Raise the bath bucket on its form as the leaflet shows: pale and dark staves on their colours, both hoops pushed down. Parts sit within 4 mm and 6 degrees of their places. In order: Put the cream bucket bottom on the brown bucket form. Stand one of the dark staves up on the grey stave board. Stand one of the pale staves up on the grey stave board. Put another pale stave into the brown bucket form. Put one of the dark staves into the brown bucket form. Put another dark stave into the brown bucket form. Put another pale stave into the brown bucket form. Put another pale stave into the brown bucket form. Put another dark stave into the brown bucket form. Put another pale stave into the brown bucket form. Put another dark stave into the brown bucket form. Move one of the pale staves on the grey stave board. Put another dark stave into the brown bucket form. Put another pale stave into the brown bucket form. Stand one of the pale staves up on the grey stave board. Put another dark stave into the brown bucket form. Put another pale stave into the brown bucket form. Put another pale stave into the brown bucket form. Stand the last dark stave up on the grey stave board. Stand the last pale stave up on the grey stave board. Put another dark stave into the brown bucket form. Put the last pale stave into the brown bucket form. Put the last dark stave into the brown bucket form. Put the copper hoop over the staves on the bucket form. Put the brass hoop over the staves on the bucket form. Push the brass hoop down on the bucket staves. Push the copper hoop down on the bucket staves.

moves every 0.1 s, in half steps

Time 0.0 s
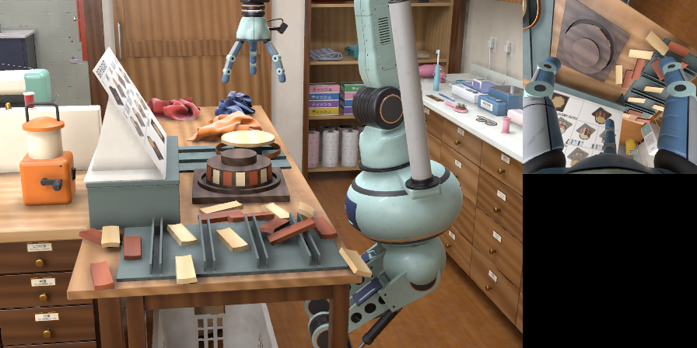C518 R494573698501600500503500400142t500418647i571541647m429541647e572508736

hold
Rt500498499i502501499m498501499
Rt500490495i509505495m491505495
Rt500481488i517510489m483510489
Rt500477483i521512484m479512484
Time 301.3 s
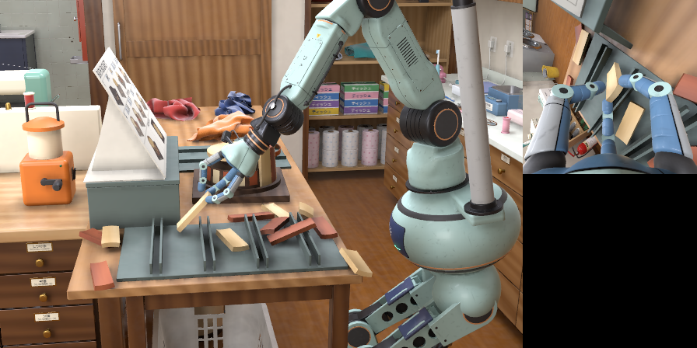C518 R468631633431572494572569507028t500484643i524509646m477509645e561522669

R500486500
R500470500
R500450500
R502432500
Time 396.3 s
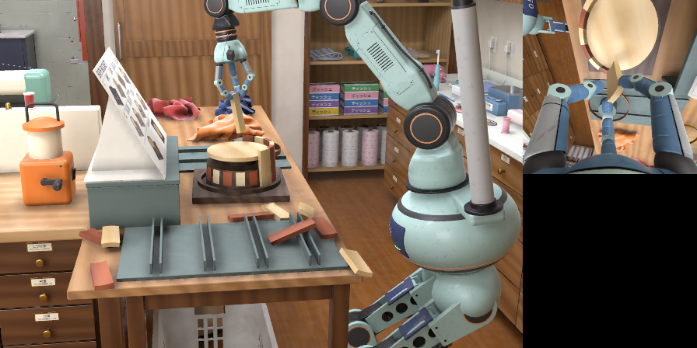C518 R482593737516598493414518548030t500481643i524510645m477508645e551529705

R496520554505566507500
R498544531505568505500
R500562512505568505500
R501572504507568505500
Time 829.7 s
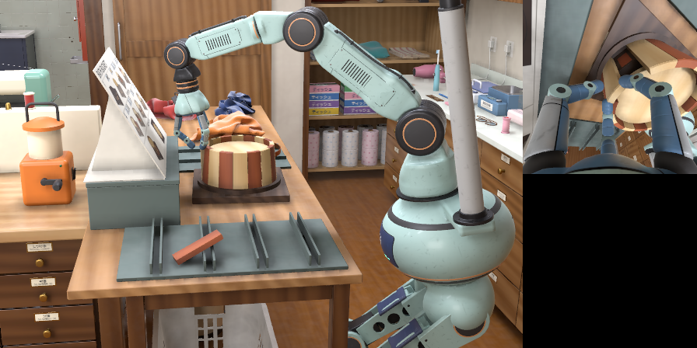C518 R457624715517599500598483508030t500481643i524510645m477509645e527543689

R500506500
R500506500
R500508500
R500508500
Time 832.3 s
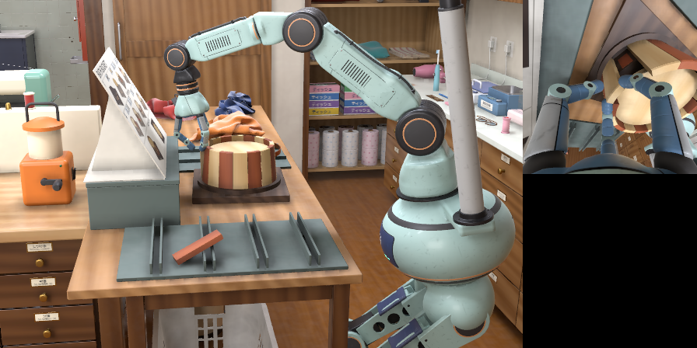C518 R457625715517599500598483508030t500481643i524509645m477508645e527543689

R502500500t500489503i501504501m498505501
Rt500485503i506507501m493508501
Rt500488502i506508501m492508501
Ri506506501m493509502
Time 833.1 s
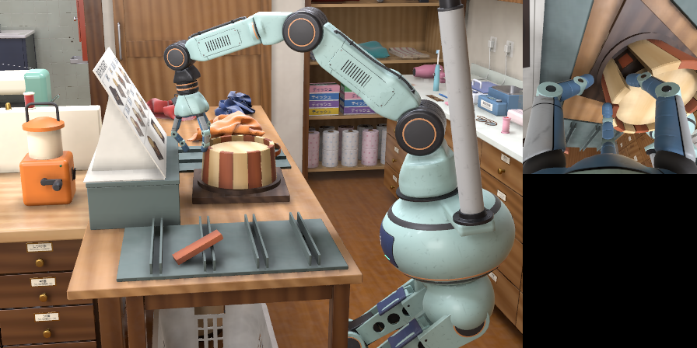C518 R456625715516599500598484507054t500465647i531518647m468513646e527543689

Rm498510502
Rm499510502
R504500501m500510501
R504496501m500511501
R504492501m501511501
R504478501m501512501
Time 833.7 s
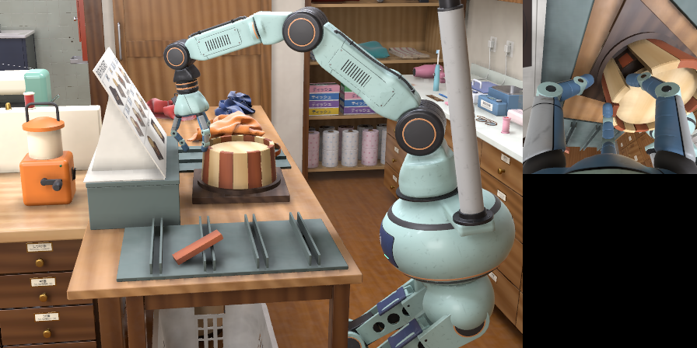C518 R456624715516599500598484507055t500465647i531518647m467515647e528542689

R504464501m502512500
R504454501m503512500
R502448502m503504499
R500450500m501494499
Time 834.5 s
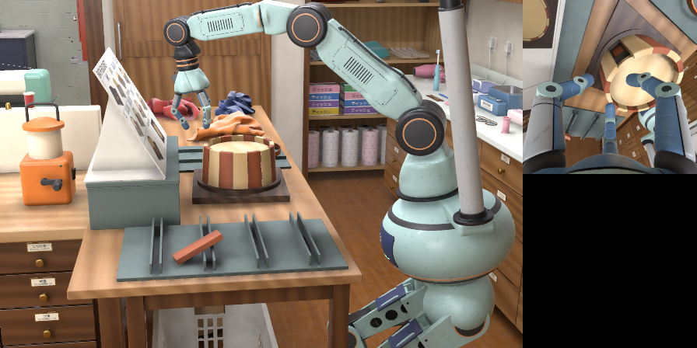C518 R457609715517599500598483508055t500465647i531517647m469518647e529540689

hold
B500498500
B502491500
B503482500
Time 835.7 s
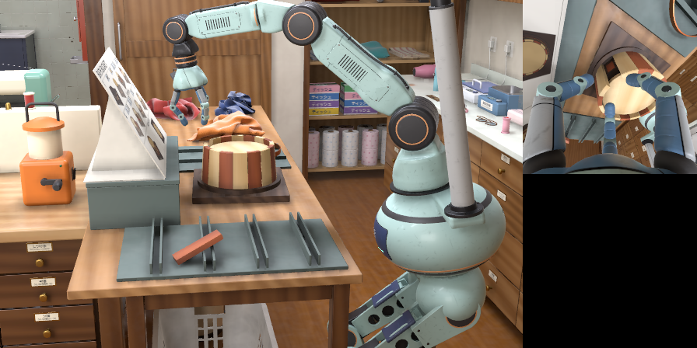C518 R455609726517599500598483508055t500465647i531517647m469518646e527540701

hold
hold
R500474500t500499500i501501500m499500500
R500452500502496500500
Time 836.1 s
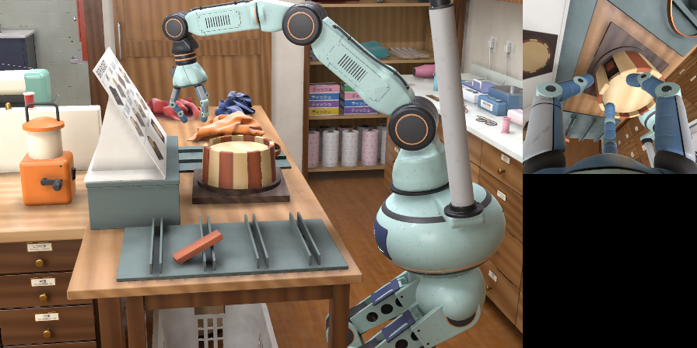C518 R455605727517599500598483508055t500464647i531518647m469518647e527540701

R504454497505482495500
R507472495510466488500
R507498495515450485500
R507516493521438482500
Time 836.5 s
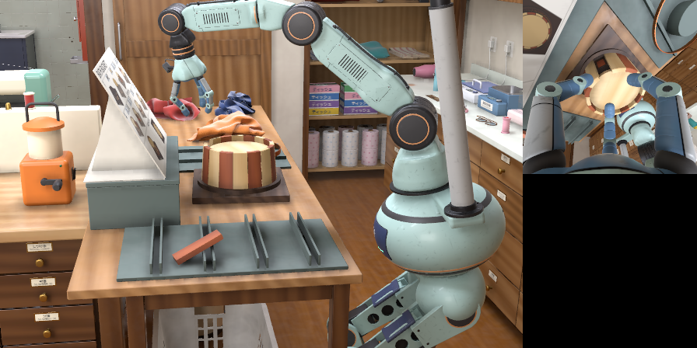C518 R456601726523596515590474534057t500464647i532518647m469518647e527540698

R507520493520434480500
R504516491520432478500
R502512491520434476500
R500510490520436476500
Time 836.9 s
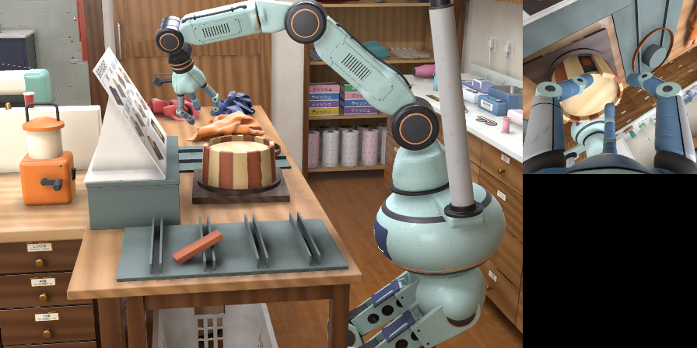C518 R457605725525588540558453567057t500464647i532518647m468518647e527538690

R498508488519436474500
R493502485519434472500
R491500483519434470500
R488500482519436470500
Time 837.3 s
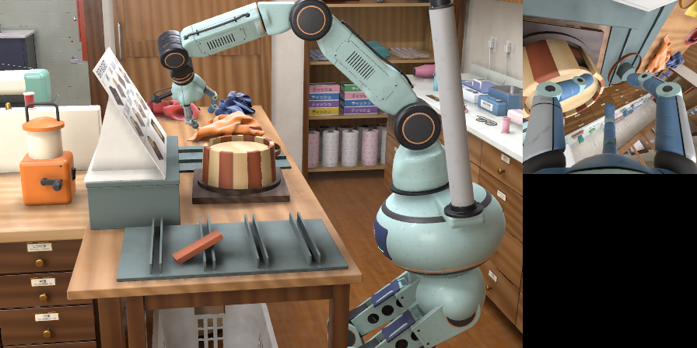C518 R455605723517576562508436576057t500464647i532518647m468518647e529536684

R485498476520436468500
R482494473520438468500
R482494469522438467500
R481494465522438465500
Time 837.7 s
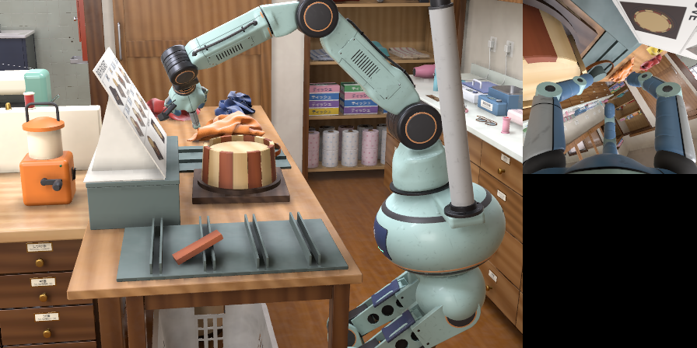C518 R451604717500563578458430557057t500464647i532518647m468518647e531533678

R478492461524440465500
R477492458526440464500
R478494451526442464500
R477494447528442464500
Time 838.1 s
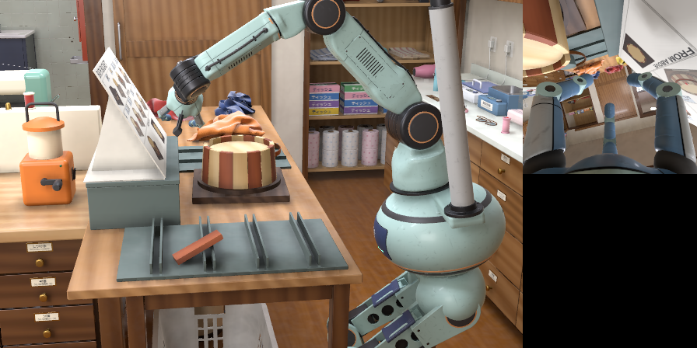C518 R445602707479551584422440517057t500464647i532518647m468518647e534531673

R479494443530442464500
R480494439532442465500
R481496432532442465500
R484500428534442465500
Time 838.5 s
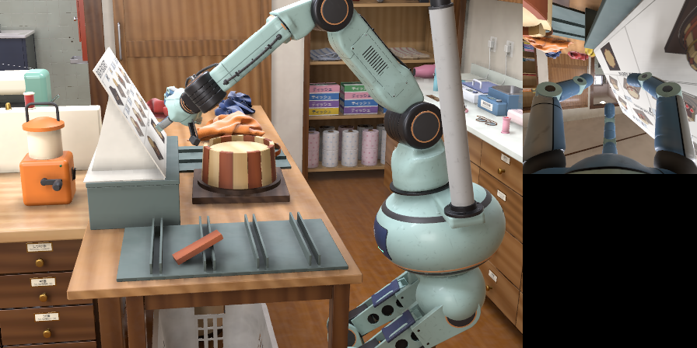C518 R440600693455540580412465468057t500464647i532518647m468518647e538529669

R487500423536444466500
R490500418539444468500
R494502416541444468500
R499504413541444470500
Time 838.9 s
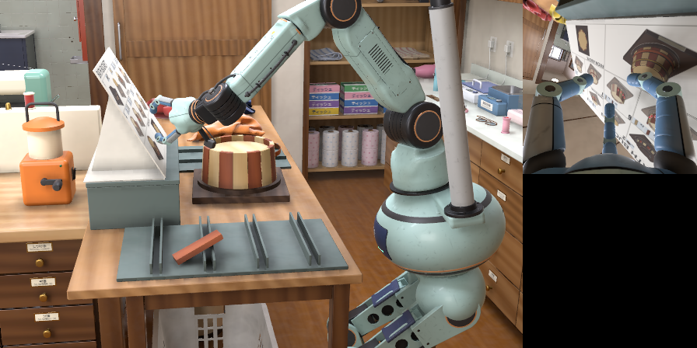C518 R438600675432532566430501428057t500464647i532518647m468518647e541527665

R503506410541446472500
R507508411544448475500
R513510408544446477500
R520512406544446477500
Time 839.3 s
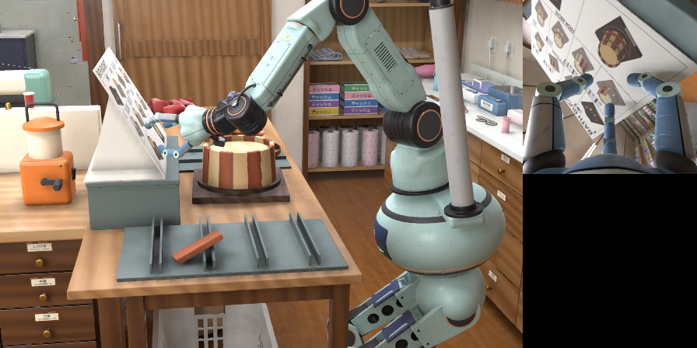C518 R439602655415528545467538414057t500464647i532518647m468518647e545525663

R526514403547446479500
R530516404548446483500
R538518405548444485500
R545518406548444486500
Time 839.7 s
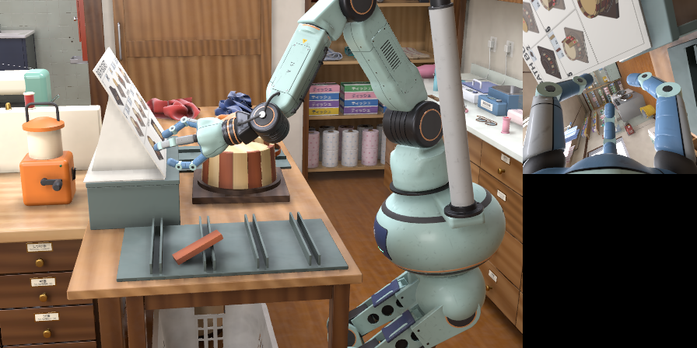C518 R447606633406529519507570429057t500464647i532518647m468518647e549523661

R553520406551444488500
R557524407549444492500
R564526410550444494500
R571526415548444497500
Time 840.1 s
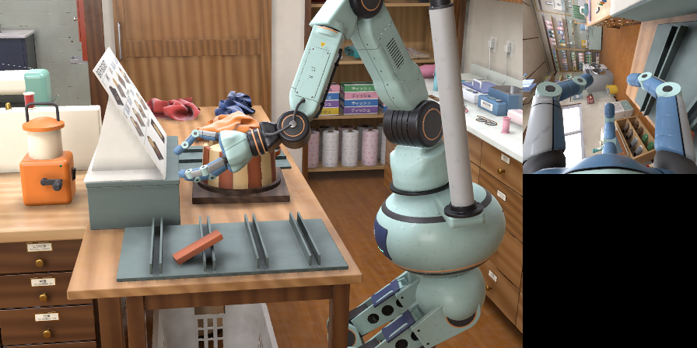C518 R460611612406533491534589469057t500464647i532518647m468518647e553522659

R580526419549442499500
R579532425547444501500
R562550443535456503500
R539566462521472504500
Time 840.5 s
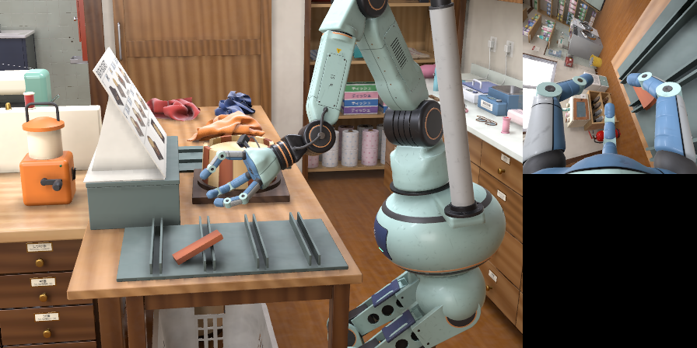C518 R475620598413538469537593510057t500464647i532518647m468518647e555521657

R519564480511486502500
R505550495
R500528502
R498514502
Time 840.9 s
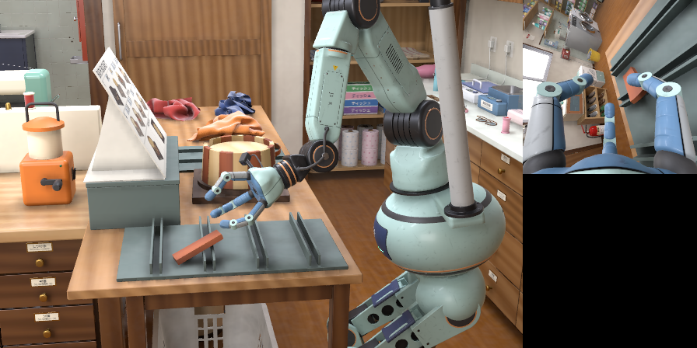C518 R476629596414538466536592514057t500464647i532518647m468518647e550527650

hold
hold
hold
R501510504500498498500
R500520508
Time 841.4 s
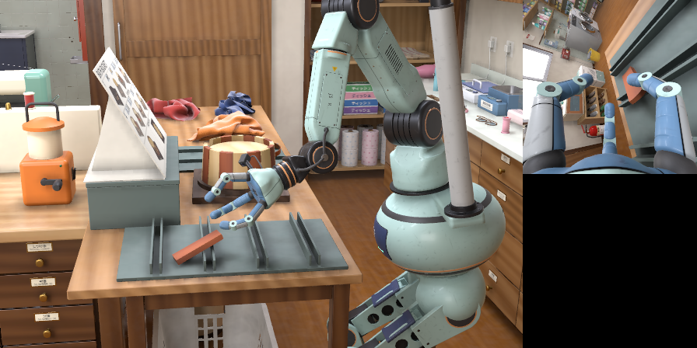C518 R476630596414539466536592514057t500464647i532518647m468518647e549527650

R498526511502500498500
R498528511
R499522506
R500514502
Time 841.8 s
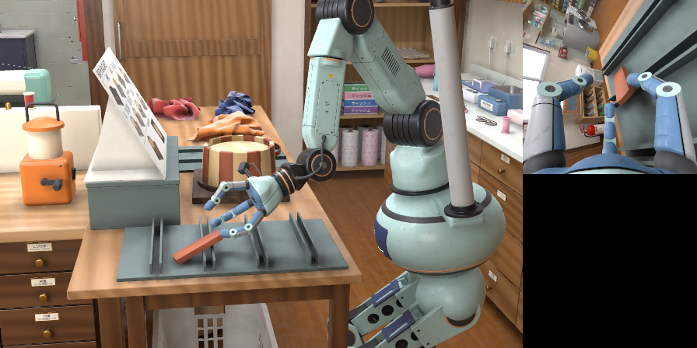C518 R476636598415540466537592514057t500464647i532518647m468518647e546530648

R500506500
hold
hold
R500504498
R500508498
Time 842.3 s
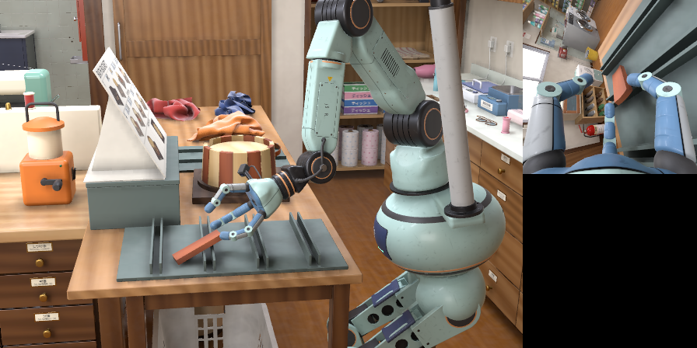C518 R476637598415540466537592514057t500464647i532518647m468518647e545531648

R502512500
R502514500
R502512500
R500510500
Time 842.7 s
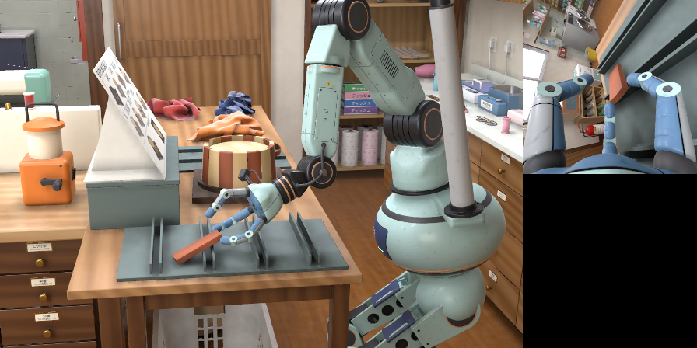C518 R476639598415540466537592514057t500464647i532518647m468518647e544533646

R500506500
hold
hold
Rt500512500i490494500m510494500
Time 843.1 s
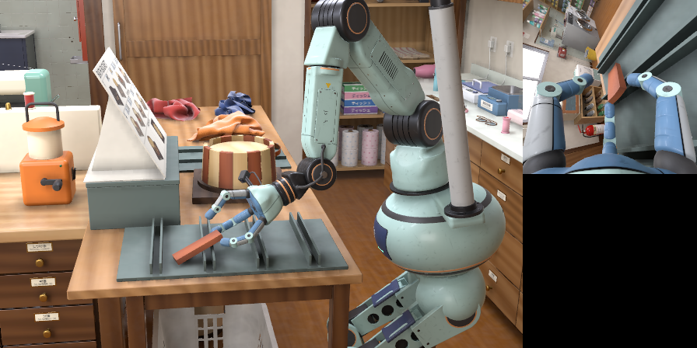C518 R476640598415540466537592514056t500464647i532518647m469518647e543533646

hold
Rt500511500i490494500m511494500
Rt500502499i497498499m503499499
Rt500503498i493497497m507497497
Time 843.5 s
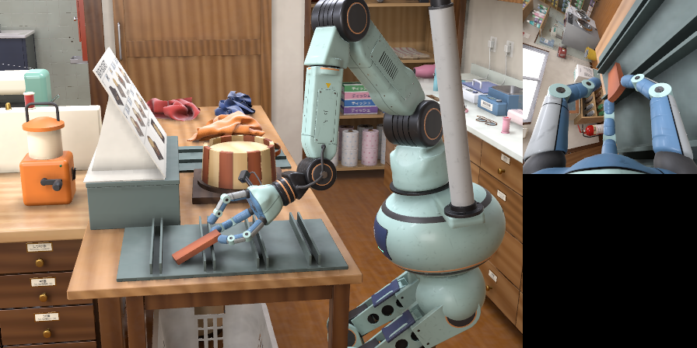C518 R476640598415540466537592514037t500476646i525513647m476513647e543533646

Rt500505497i489495495m511495495
Rt500506497i488495495m512495495
hold
Ri489497496
hold
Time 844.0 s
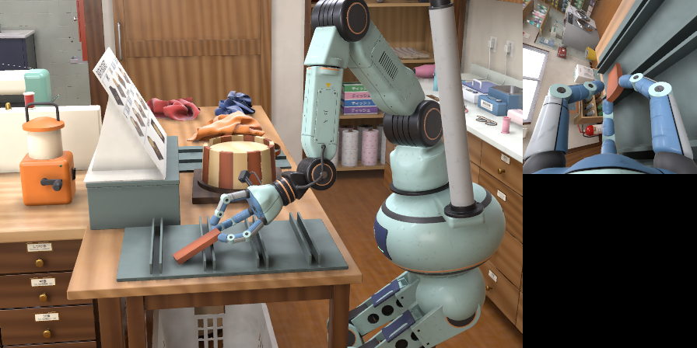C518 R476640598415540466537592514030t500482643i524510645m477510646e543533646

hold
hold
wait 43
R494488499506500489500
R489474498511500475500
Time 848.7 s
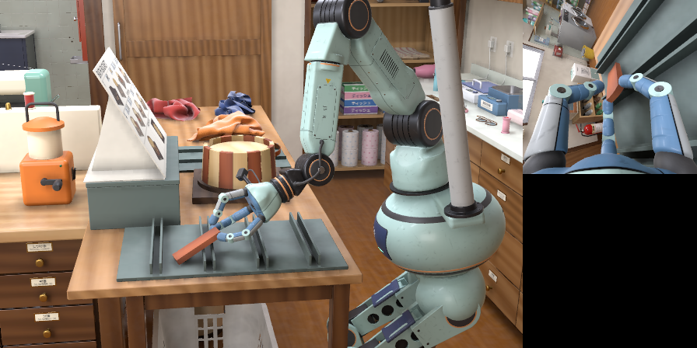C518 R475639598417546468542589517030t500482643i524509645m477510646e545532647

R483464497515500464500
R481464496518500458500
R484468493515500462500
R490476492509500472500
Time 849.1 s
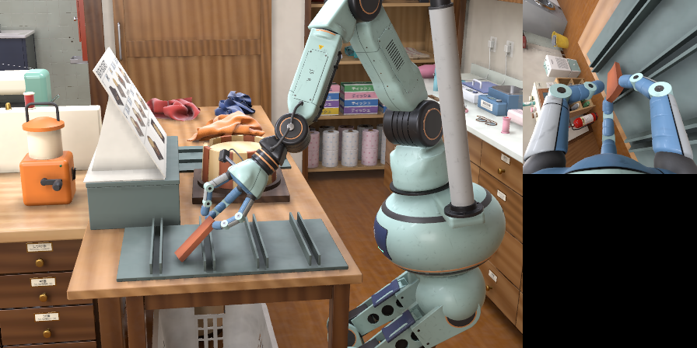C518 R473632597432569474564572526030t500482643i524509645m477510646e551523656

R493486493505500483500
hold
hold
hold
hold
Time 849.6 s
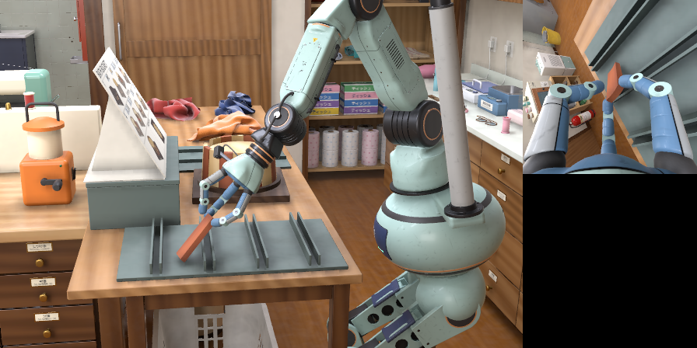C518 R472631596436573475568569527030t500482643i524509645m477510646e552523657

hold
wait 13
R500486500
R500472502
R500458510500508500500
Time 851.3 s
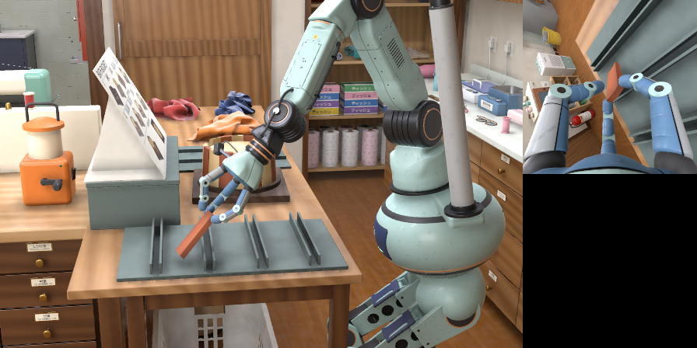C518 R472629596436573475568569527030t500482643i524509645m477510646e553521658

R496450523502520498500
R494446544501540494500
R492446563502558489500
R493446571502564487500
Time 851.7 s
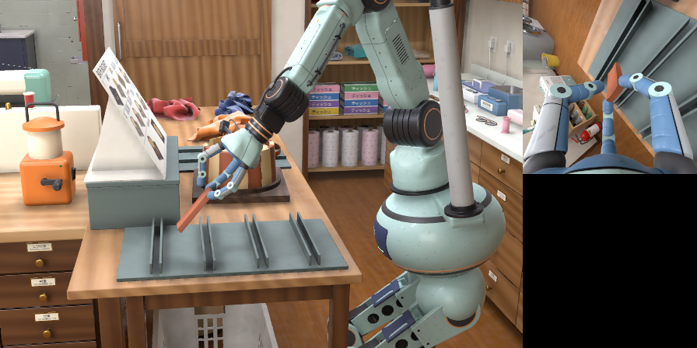C518 R471617606434575493575566507030t500482643i524509645m477510646e558518662

R492448573499566486500
R490446573497568486500
R490446573498568488500
R490448573498568488500
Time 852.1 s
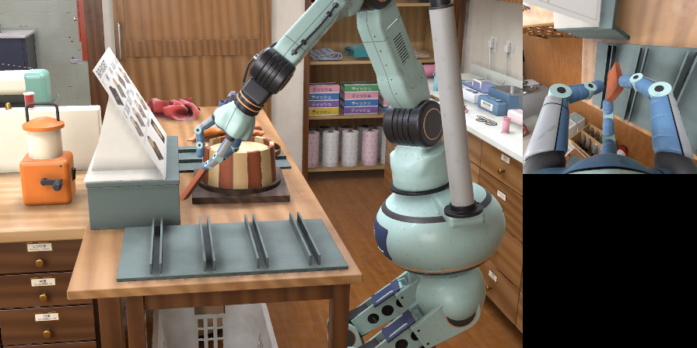C518 R469606622446581521575558469030t500482643i524509645m477510646e559517664

R486450576496568489500
R478462578494566491500
R473474583494568491500
R467486584492566491500
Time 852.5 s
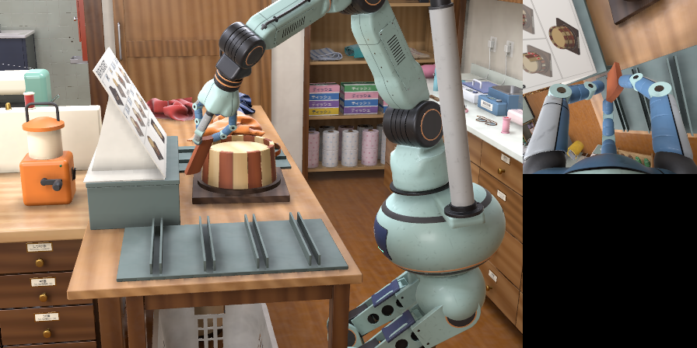C518 R466598639468586539555550433030t500482643i524509645m477510646e554519664

R462496587491566494500
R460500585491566496500
R462500585491566498500
R462500587491566498500
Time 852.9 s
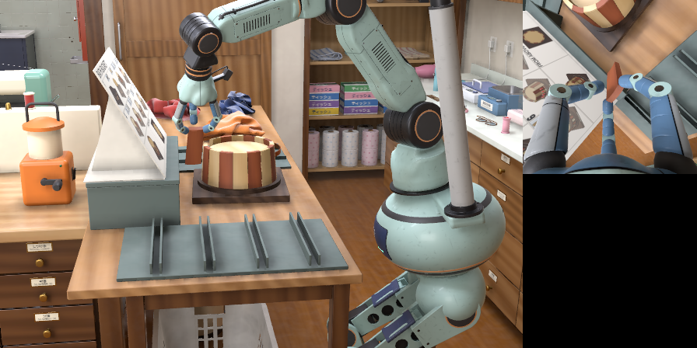C518 R459597658492591542517543411030t500482643i524509645m477510646e543526666

R462500589490564500500
R462500589488564500500
R464500587488564502500
R468500588491564504500
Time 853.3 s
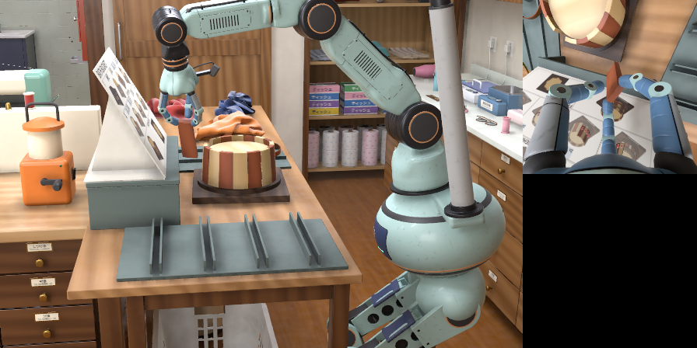C518 R451597679512594531467533412030t500482643i524509645m477510646e527538675

R476500586491564504500
R482500585491564506500
R484502587491564508500
R488508584494564509500
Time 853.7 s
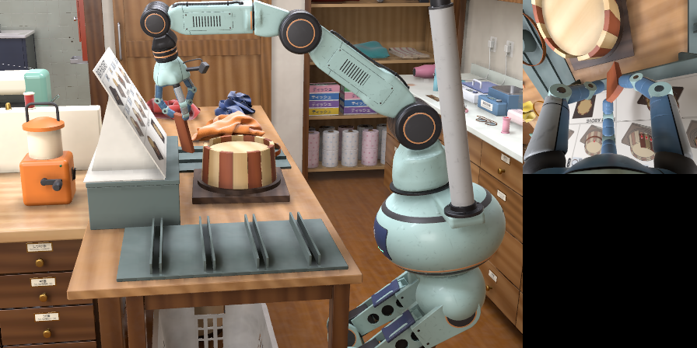C518 R447597695519596518432526432030t500482643i524509645m477510646e522544683

R493516579494564509500
R504530573494564509500
R515544568496564511500
R527550564498564513500
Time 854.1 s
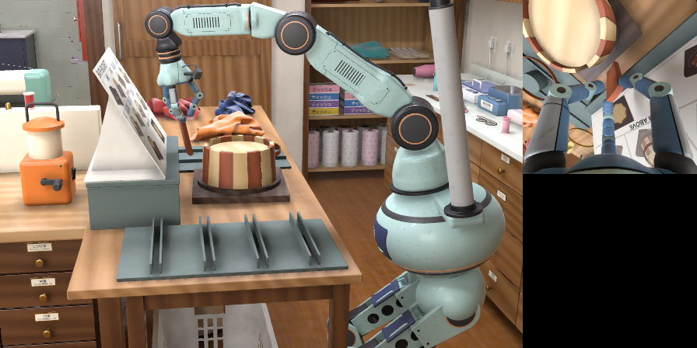C518 R448604711518598505406519472030t500482643i524509645m477510646e522544693

R532552561498564513500
R538550560498564513500
R541548555500558510500
R534536538502542508500
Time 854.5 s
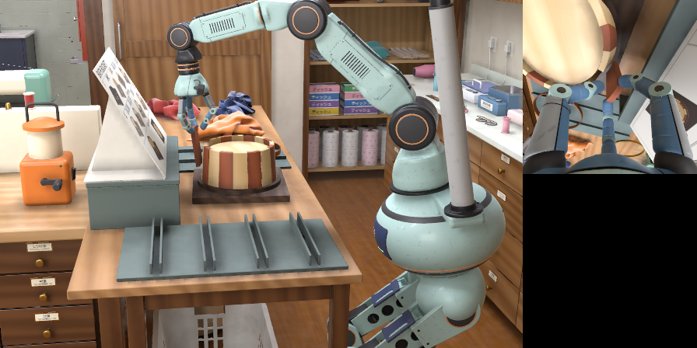C518 R456615723510599497402510518030t500482643i524509645m477510646e531536699

R520526520501524506500
R509514506500510502500
R504508501
hold
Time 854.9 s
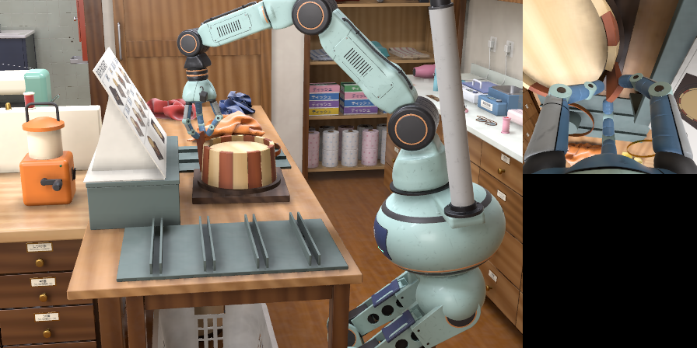C518 R459619726508600497405508529030t500482643i524509645m477510646e533534700

hold
hold
hold
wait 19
R504502499500500502500
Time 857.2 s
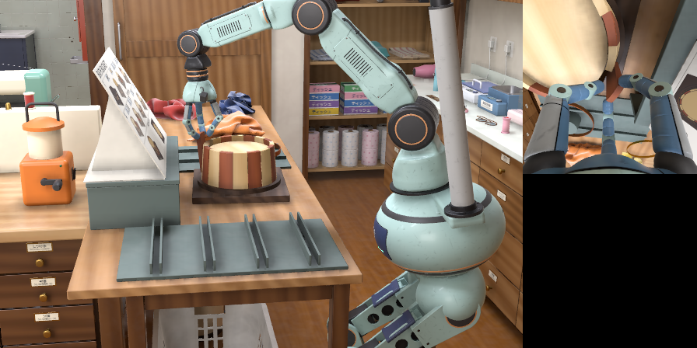C518 R459619726507600497405508529030t500482643i524509645m477510646e534533700

R507502497501502504500
R509502496501502506500
R509502496501502506500
R510502498501502506500
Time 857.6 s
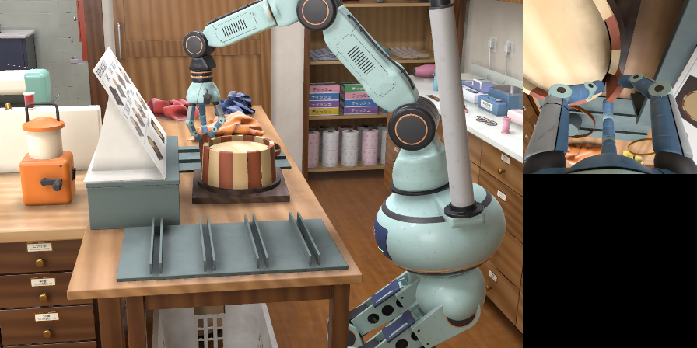C518 R461620725504600498405504530030t500482643i524509645m477510646e536531699

R510502498
R507504497500500502500
R506506497
R504506499
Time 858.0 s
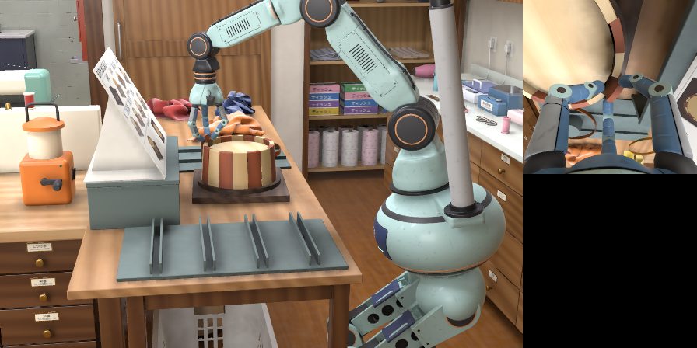C518 R462621724502600498405503530030t500482643i524509645m477510646e538529698

R502506500
R500508500
R500510500
R500508500
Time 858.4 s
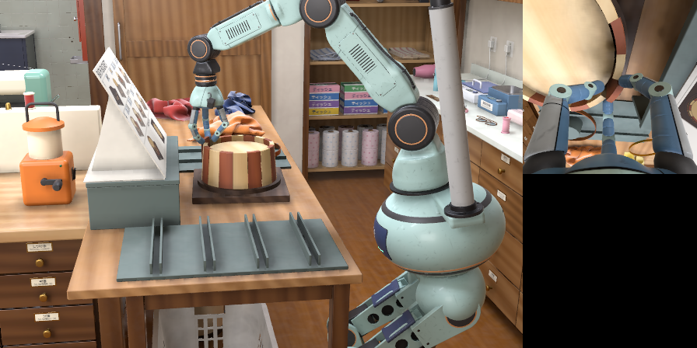C518 R462622724502600498405503530030t500482643i524509645m477510646e538529698

R500508500
R500508500
R500506500
R500506500500502502500
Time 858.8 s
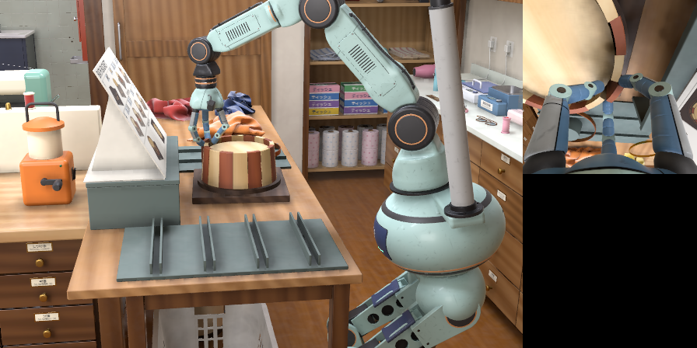C518 R462624724502600498405503530030t500482643i524509645m477510646e537530698

R500506500
R498506500
R498506500
R500500500
hold
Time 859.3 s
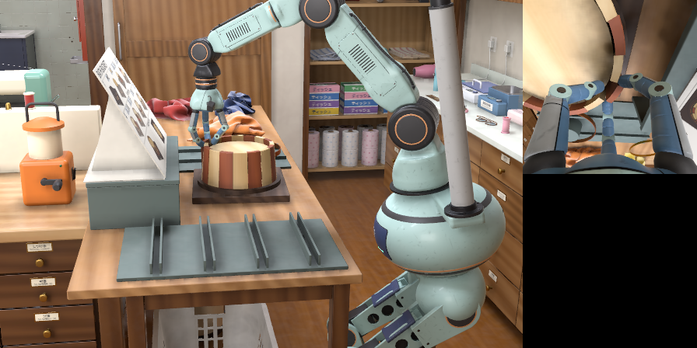C518 R462624724501600498405502531030t500482643i524509645m477509645e538529698

hold
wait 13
R504500497
R507500497t500502499i487496495m513496495
R508500498t500498501i491499497m509499497
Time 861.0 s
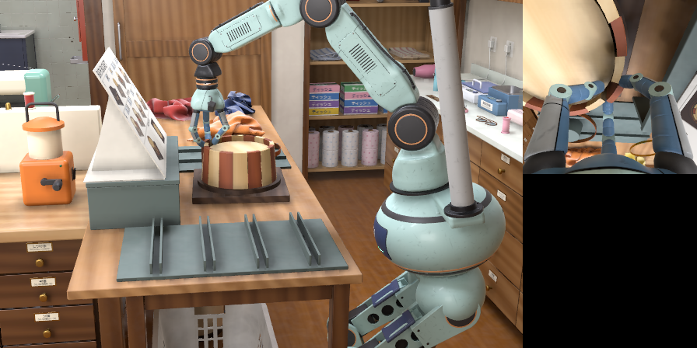C518 R463624724501600498405501531029t500483642i524509645m477510645e538529698

R508500498t500489503i500504500m500504500
Rt500483504i506507501m494507501
Rt500486503i506507501m493506501
R502500500t500492501i506505501m493505501
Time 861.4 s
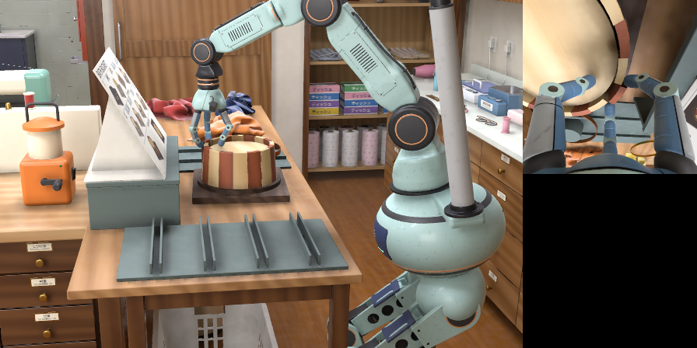C518 R464624724501600498405502531051t500467647i529517646m471517646e539529698

R502498500i503502500m497502500
R500492500i501500500
R500484500
R498474500
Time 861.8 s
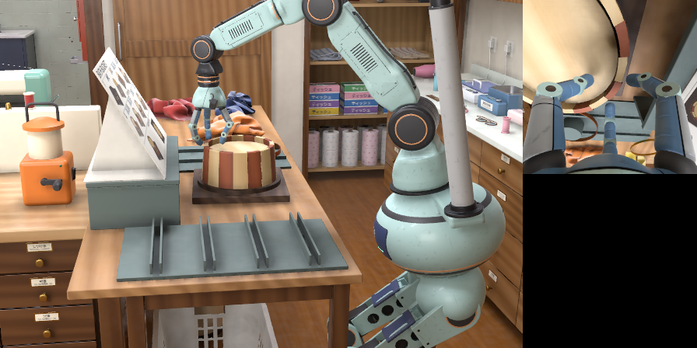C518 R464621724501600498405502531055t500465646i531518646m469518646e540528697

R498466500
R498468500
R500478500
R500488500
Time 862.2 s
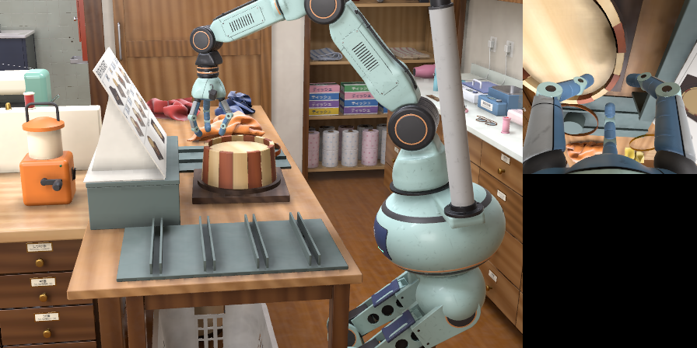C518 R464616724501600498405502531055t500465646i531518646m469518646e541527697

hold
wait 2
Rt500496501i503502501m497502501
Rt500477503i520511503m480511503
Rt500452497i541524497m458524497
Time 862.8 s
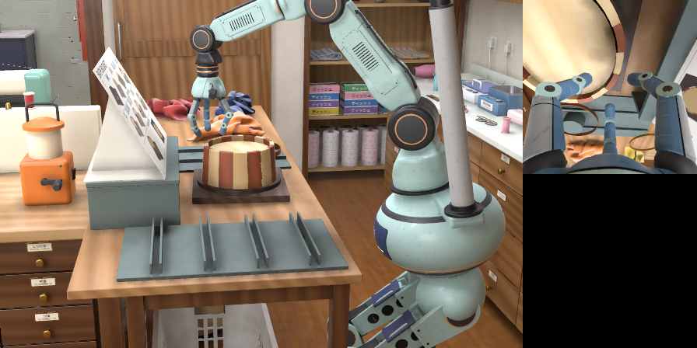C518 R463616724501600498405502531068t500458648i536521648m464521648e541527697

Rt500444487i555532484m445532484
Rt500452480i543525482m457525482
Rt500472483i528516483m473516483
Rt500486490
